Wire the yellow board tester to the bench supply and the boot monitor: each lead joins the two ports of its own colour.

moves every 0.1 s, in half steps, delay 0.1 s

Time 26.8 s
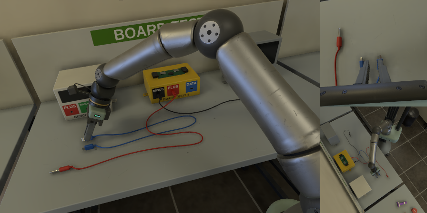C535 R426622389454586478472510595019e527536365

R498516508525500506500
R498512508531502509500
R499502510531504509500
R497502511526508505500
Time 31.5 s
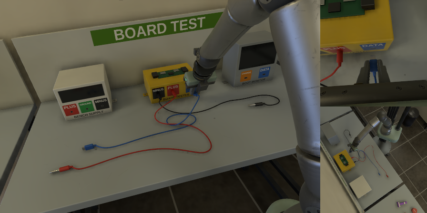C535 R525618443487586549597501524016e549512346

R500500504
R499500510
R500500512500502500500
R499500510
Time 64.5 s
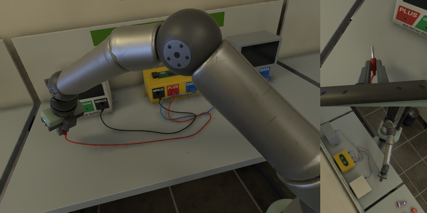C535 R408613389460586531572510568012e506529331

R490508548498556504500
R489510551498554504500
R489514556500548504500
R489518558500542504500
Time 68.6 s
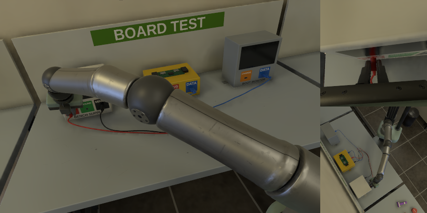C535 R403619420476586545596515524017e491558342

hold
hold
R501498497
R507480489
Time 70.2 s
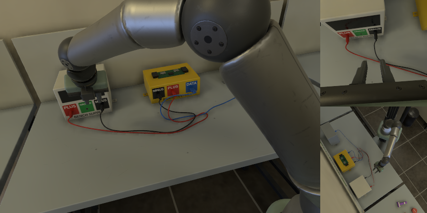C535 R440591397483586548597506524028e517516318

R600484479
R599484478500502496500
R600484479500502493500
R594484481
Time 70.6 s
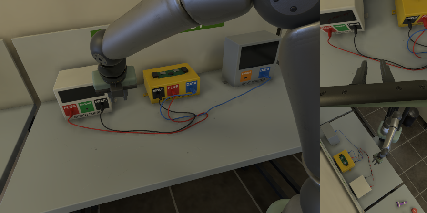C535 R465587392487586549597502523028e540504311

R586486483
R569488486501500497500
R552492489
R526496493
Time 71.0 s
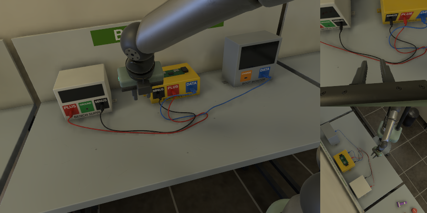C535 R481585389488586549597500524028e555500309

R508498498
hold
hold
hold
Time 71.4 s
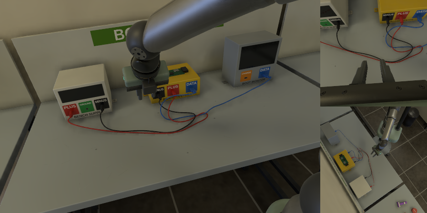C535 R482585388488586549597500523028e556500309

hold
hold
hold
hold
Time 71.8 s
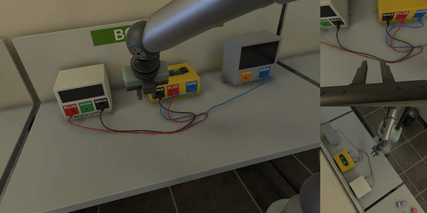C535 R482585388488586549597500523028e556500309

hold
hold
hold
hold
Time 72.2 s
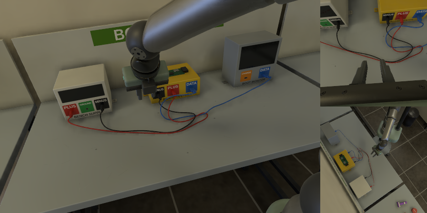C535 R482585388488586549597500523028e556500309

done
